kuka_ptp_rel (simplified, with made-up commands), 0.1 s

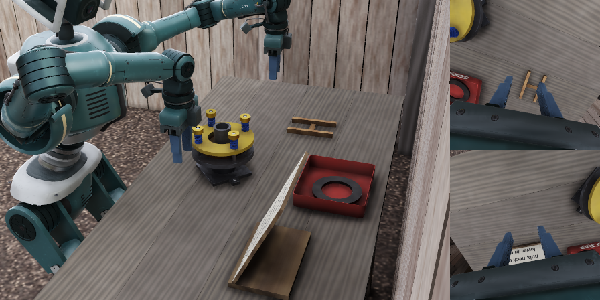R joints 136 32 -121 116 -56 74 -112, 370 -117 212, 0 0 -100, 0 100 0, 46. L joints 97 66 -78 95 -85 108 -145, 450 380 211, -1 -1 -100, -10 99 0, 46. Torso joints 381. Base. Camera 861 -1167 898, -30 81 -51, 94 33 -3

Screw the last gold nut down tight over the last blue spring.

L: PTP_REL {A1 -0.05, A2 -0.04, A3 0.00, A4 -1.09, A5 -0.38, A6 0.01, A7 -1.11}
